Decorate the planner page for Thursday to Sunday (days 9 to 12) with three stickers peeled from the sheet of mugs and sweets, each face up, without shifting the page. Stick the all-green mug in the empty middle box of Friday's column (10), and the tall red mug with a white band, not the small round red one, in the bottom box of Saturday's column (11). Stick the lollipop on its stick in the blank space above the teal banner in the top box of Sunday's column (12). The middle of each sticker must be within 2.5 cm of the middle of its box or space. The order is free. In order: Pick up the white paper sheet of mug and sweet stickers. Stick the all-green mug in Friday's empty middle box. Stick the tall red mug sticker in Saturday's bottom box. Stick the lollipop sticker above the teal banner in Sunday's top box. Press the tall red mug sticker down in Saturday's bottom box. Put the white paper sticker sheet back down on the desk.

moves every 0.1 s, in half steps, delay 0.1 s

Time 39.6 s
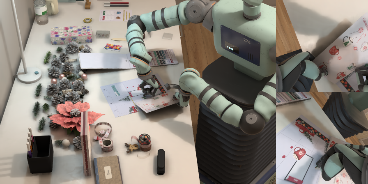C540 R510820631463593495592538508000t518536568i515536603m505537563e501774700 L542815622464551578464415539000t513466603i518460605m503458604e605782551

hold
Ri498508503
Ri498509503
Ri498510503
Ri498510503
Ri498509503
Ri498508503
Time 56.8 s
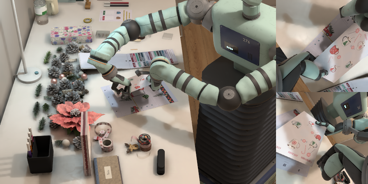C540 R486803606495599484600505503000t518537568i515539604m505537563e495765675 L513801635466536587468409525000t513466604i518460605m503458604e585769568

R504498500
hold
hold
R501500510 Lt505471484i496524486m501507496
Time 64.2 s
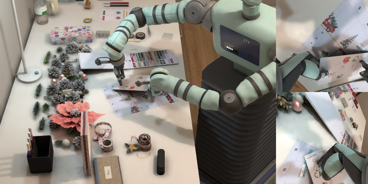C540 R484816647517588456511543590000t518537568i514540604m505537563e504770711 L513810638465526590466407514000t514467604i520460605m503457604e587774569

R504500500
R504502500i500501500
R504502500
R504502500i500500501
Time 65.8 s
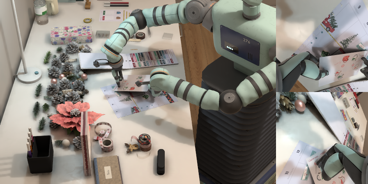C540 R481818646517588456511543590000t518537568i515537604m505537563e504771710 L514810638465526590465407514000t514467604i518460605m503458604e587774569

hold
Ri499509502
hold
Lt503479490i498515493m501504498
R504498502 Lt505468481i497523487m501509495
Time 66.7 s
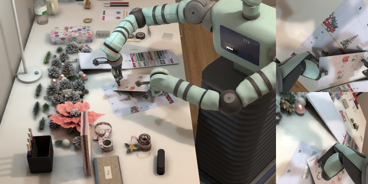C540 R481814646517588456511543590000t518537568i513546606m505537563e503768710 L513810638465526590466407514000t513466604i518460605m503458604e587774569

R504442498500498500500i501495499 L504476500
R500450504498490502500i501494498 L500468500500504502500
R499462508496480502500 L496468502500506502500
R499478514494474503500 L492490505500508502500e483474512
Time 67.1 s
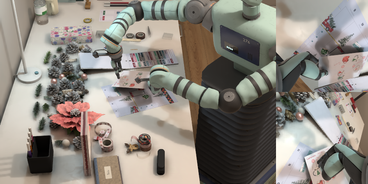C540 R481804647519588456503544590000t518537568i515539604m505537563e501760712 L513805638467526591467407515000t513466604i518460605m503458604e586771568

R500490516492472503500 L488514505500512502500e482476520
R499506514494474503500i500501500 L492522503e488488519
R501522510496480502500 L500522502e495500513
R503528506498490502500i500501500 L504516500e499502508
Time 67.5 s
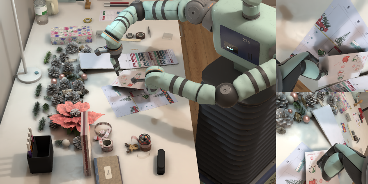C540 R480805650525586456487548587000t518537568i515538604m505537563e503763715 L511809639472526592468407516000t513466604i518460605m503458604e583768571

R502530502i499502501 L504512500e497500506
R502524500
R504516500i500501501
Ri500501500
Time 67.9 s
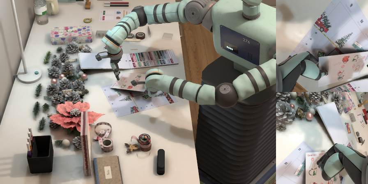C540 R481812650526586456485548586000t518537568i515539604m505537563e506770714 L511811639472526592468407516000t513466604i518460605m503458604e583768572

Ri500501500
R502496500
Ri500499500
R502498500
R504504498i500500501
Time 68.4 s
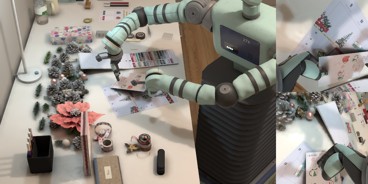C540 R481812650526586456485548586000t518537568i515540604m505537563e506771714 L511811639472526592468407516000t513466604i518460605m503458604e583768571

R507510493
R507512493
R506510497
R506508499
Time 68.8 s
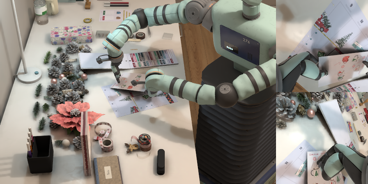C540 R481815649526586456485548586000t518537568i515539604m505537563e506773713 L511811639472526592468407516000t513466604i518460605m503458604e583768571

R506506499
R504504500
R504502500
R504502500
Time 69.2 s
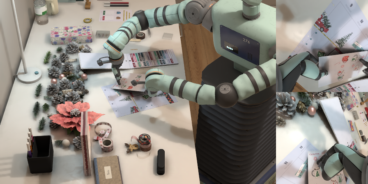C540 R482817649526586456485548586000t518537568i515539604m505537563e507775713 L511811639472526592468407516000t513465604i518460605m503458604e583768572

R504502500
R504504500 L502498500
hold
Ri499502501
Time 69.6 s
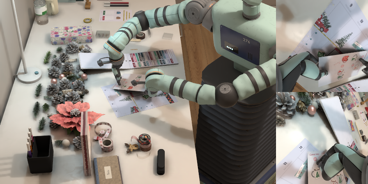C540 R482818649526586456485548586000t518537568i515537603m505537563e507775713 L511811639472526592468407517000t513465604i518460605m503458604e583768572

Ri499505502
Ri499504501
Ri499505502
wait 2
R504502498i499506502
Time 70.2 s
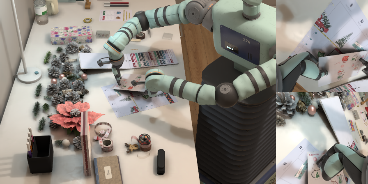C540 R482818649526586456485548586000t518537568i515537603m505537563e507776713 L511811639472526592468407517000t513465604i518460605m503458604e583768572

Ri498507502
R504502498500498500500
R502504498 L502496500
R500504500
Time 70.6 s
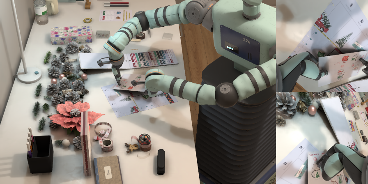C540 R482818649526586456484548586000t518537568i515537603m505537563e507776713 L511811639472526592468407517000t513465604i518460605m503458604e583768572

R500502498
R498502496i498508503
R498504496i498509503
R498504496i498510503
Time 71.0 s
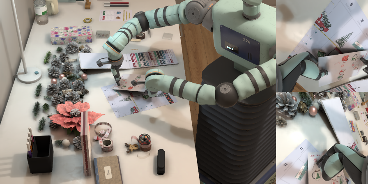C540 R481818648526586456484548586000t518537568i515536603m505537563e507776712 L511811639472526592468407517000t513465604i518460605m503458604e583768572

R498502496i498512503
R498502496
R498504496i497513503
R498506496i498512503
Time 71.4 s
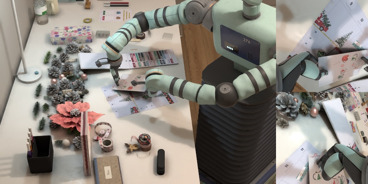C540 R480818648526586456484548586000t518537568i515538604m505537563e507776711 L511811639472526592468407517000t513465604i518460605m503458604e583768572

R500504496
hold
R502504498i498512503
Ri498513503
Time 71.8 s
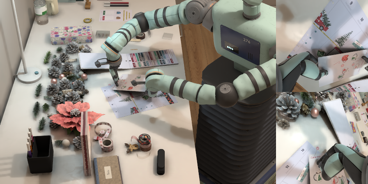C540 R479818648526586456484548586000t518537568i515538604m505537563e507776711 L511811639472526592468407517000t513465604i518460605m503458604e583768572

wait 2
R502502500i497514503
hold
R502500500
R502496502i497514503
R502486502i497514503 L506494499
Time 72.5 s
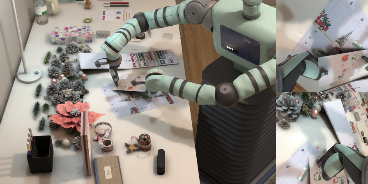C540 R479817648526586456484548586000t518537568i514541605m505537563e506776711 L511811639472526592468407516000t513465604i518460605m503458604e583768572

R504476502 L510492497e501492488
R504466500i498509501 L515490493e502488482
R502462500500504500500i501495499 L519488490e506492479
R502474502502518502500i501492498 L523482490
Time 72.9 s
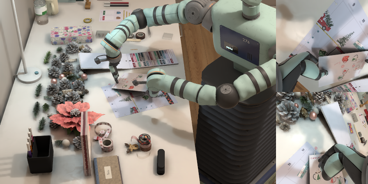C540 R479812648526586456485548586000t518537568i513549607m505537563e504770712 L513810637472526592468407516000t513465604i518460605m503458604e584766567

R500488504504536502500i501492498 L527476489
R499490506506554501500i501495499 L525466490500498500500
R499490506510570501500 L521458488500492502500
R497490506512582501500e487470495 L522454476500484502500
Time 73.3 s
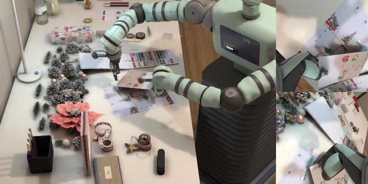C540 R478810649507589454519544588000t518537568i515540605m505537563e502763713 L518803635469526591468406516000t513465604i518460605m503458604e587764560

R497490508512588499500e489474495 L524456458500476504500
R497492506512590495500e491476495 L521474442500470504500
R495492507511592493500 L516492432500468504500
R495496507511592493500 L513500430500468504500
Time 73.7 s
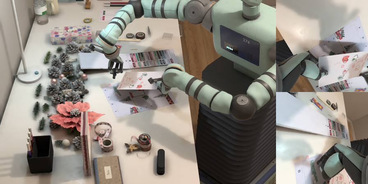C540 R476809650482593468573535559000t518537568i515539604m505537563e501757713 L521798623449525582468406509000t513465604i518460605m503458604e596764547

R493498507509592491500 L511500431500466504500
R492498505507592489500 L511500431500466504500
R492502505505592487500 L513500430498466504500
R493504507501590488500 L513500430499468506500
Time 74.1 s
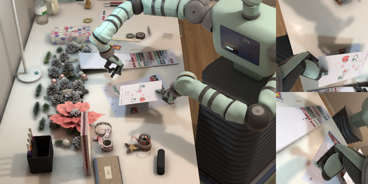C540 R473810652474596488596527506000t518537568i515539604m505537563e500754714 L523798609431523568470405502000t513465604i518460605m503458604e605766540

R491506507501590488500 L512500433501468506500
R491508507499592488500 L510500437500468504500
R489508507495592488500 L509500443500472504500
R489510509493588491500 L508500453498476504500
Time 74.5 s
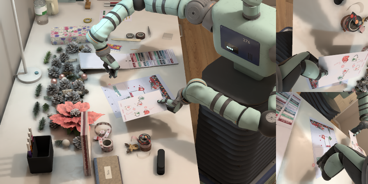C540 R471812654483598505574516435000t518537568i515539604m505537563e504751721 L524799592414520548474404494000t513465604i518460605m503458604e617768532

R491510509493582491500 L507500463498482502500
R493510507491572493500 L504498482500490502500
R494508505492560497500
R496504504494544499500
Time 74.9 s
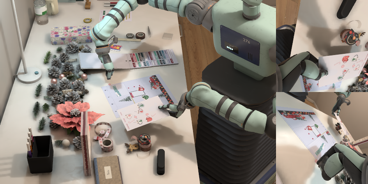C540 R469815656492599507529509405000t518537568i515539604m505537563e508747727 L525799587410519540476403492000t513465604i518460605m503458604e620769531

R498500504496528498500
R500498502498514500500
hold
R504496500500500500500
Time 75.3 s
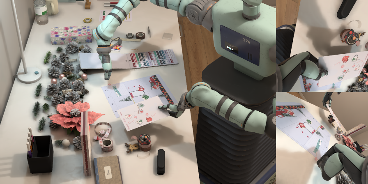C540 R468816656494600506516507401000t518537568i515539604m505537563e509745728 L525799587410519540476403492000t513465604i518460605m503458604e620769531

hold
R504498500
R506506497 Lm501512493
R508510497
R506504497
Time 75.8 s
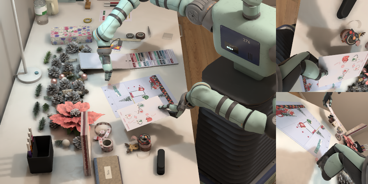C540 R469817656494600506516507402000t518537568i515539604m505537563e509746728 L525799587410519540476403492000t513465604i518460605m503458604e620769531

R504500498
R504500498
R504500500
hold
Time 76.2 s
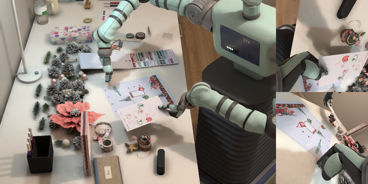C540 R469818655494600506516507402000t518537568i515539604m505537563e509747728 L525799587410519540476403492000t513465604i518460605m503458604e620769531

R502500502
R502502500
R504500500
R504498498
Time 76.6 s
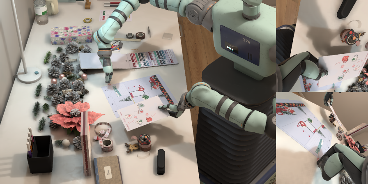C540 R469819655494600506516507402000t518537568i515539604m505537563e509748728 L525799587410519540476403492000t513465604i518460605m503458604e620769531

R504498498
R506498495
R505496493
R505498493
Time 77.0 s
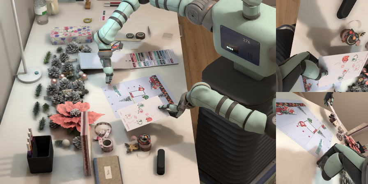C540 R469820654494600506516507402000t518537568i515539604m505537563e509749728 L525799587410519540476403492000t513465604i518460605m503458604e620769531

R506500495
R506500495
R504500496
R504500496i499502501
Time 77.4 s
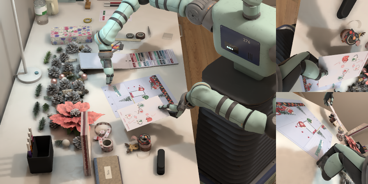C540 R470820653494600506516507402000t518537568i515537604m505537563e508749727 L525799587410519540476403492000t513465604i518460605m503458604e620769531

hold
R504500498
Ri499505502
Ri499506502
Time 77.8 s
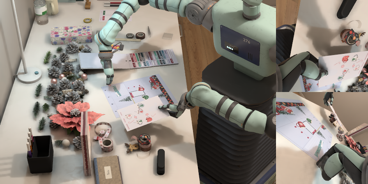C540 R470820652494600506516507402000t518537568i515536603m505537563e508750727 L525799587410519540476403492000t513465604i518460605m503458604e620769531

Ri499507502
hold
Ri498508503
Ri498509503
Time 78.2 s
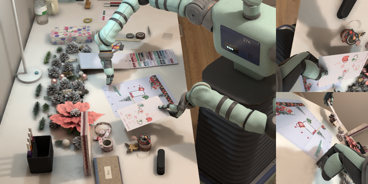C540 R470820652494600506516507402000t518537568i515537603m505537563e508750727 L525799587410519540476403492000t513465604i518460605m503458604e620769531

R502500502i498508502
R500496504i498509503
R500492504500502500500
R502488504500514500500i498507502
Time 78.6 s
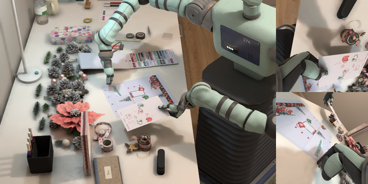C540 R470819653494600506516507402000t518537568i514541605m505537563e508749727 L525799587410519540476403492000t513465604i518460605m503458604e620769531

R504486502500532500500i499504501
R506488501500556502500i500497499 L504496500
R506492501500574502500i501495499
R508496501500578500500i501495499
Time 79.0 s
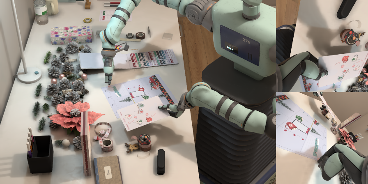C540 R471818653496600509476508403000t518537568i514543605m505537563e509737728 L525799587410519540476403492000t513465604i518460605m503458604e620769531

R510498499498578500500e502498502
R506498499498574500500e505534510
R502498502498566502500
R502498502498548502500
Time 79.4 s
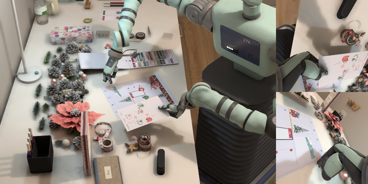C540 R472818653502600509430507429000t518537568i515540605m505537563e509740729 L525799587410519540476403492000t513465604i518460605m503458604e620769531

R504498500500528502500
R504498500500514500500
hold
hold
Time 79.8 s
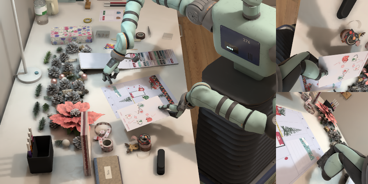C540 R472819653503600508421507439000t518537568i515540605m505537563e509743729 L525799587410519540476403492000t513465604i518460605m503458604e620769531

hold
hold
hold
R504498502
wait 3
R502492498
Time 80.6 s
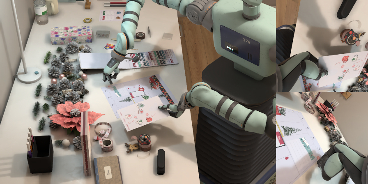C540 R472819653503600508421507439000t518537568i515540605m505537563e509743729 L525799587410519540476403492000t513465604i518460605m503458604e620769531

R499486490
R499486490
R500494496
hold
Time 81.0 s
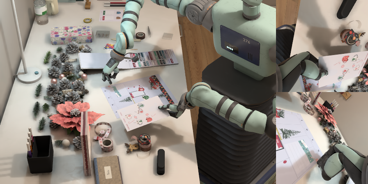C540 R472817651503600508421507439000t518537568i515540605m505537563e509743728 L525799587410519540476403492000t513465604i518460605m503458604e620769531

R502498500
hold
R502498502
hold
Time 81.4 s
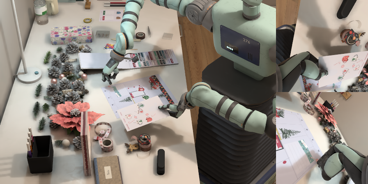C540 R471818651503600508421507439000t518537568i515540605m505537563e509744728 L525799587410519540476403492000t513465604i518460605m503458604e620769531

hold
R502496500500496500500
R500498496500488500500
R500498496500480502500
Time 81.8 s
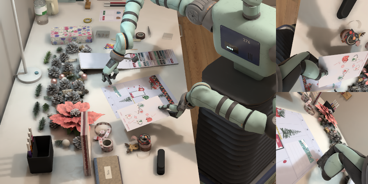C540 R471818651502600508424507436000t518537568i515540605m505537563e509744728 L525799587410519540476403492000t513465604i518460605m503458604e620769531

R498496496500472502500
R498496496500466500500
R499498494500466500500
R499498494500466500500
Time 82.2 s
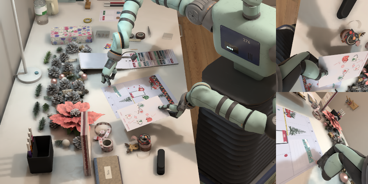C540 R470818650500600509441507420000t518537568i515540605m505537563e508742728 L525799587410519540476403492000t513465604i518460605m503458604e620769531

R499498494500466500500
R500500496500466500500
R499498494500466500500
R501498494500466500500
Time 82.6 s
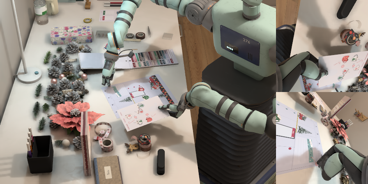C540 R470819648498600508463507407000t518537568i515540605m505537563e507742726 L525799587410519540476403492000t513465604i518460605m503458604e620769531

R501498494500466502500
R503498494500464502500
R503498494500464500500
R502498496500474500500
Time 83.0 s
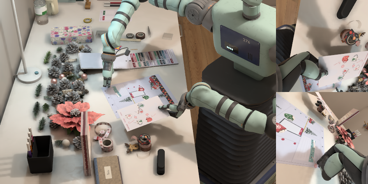C540 R469819647496600507489507401000t518537568i515540605m505537563e507747725 L525799587410519540476403492000t513465604i518460605m503458604e620769531

hold
Ri499500500
hold
hold
Ri500501500
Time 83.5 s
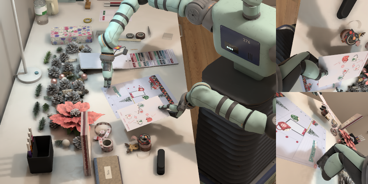C540 R469819646495600507493507400000t518537568i515539604m505537563e507748725 L525799587410519540476403492000t513465604i518460605m503458604e620769531

R504494502500504500500
R504490502500508500500
R504490504500518500500
R505492508500528500500i500501501
